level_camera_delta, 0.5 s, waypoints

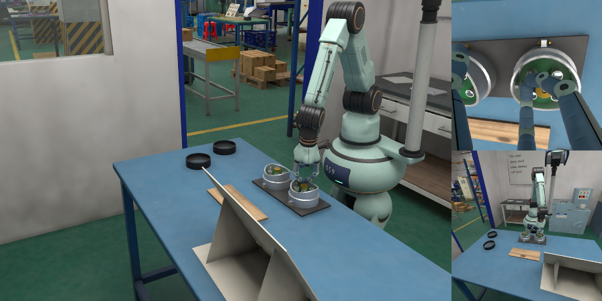R 278 662 1288, 1 99 17, -6 17 -98, 51, tips 0 -85 146, 7 3 146, -7 4 146. Base. Camera 749, 0 39 92, 100 0 0

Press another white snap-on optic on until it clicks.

R505524503500514500498t500500500i497501499m503500498
